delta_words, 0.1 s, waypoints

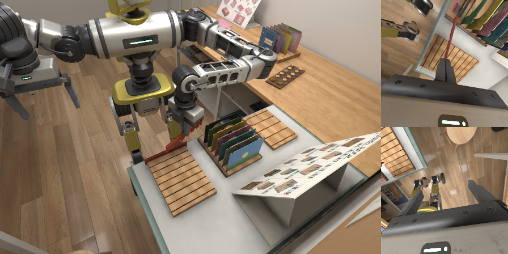R -352 360 392, 0 100 0, -92 0 -38, 110. L -7 523 468, 0 100 0, 74 0 -67, 1. Base. Camera 700, 1 73 68, 100 -2 0

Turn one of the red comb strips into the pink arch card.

R down 1 L right 45 up 12 away 17 ccw 14 close 1 B500500500
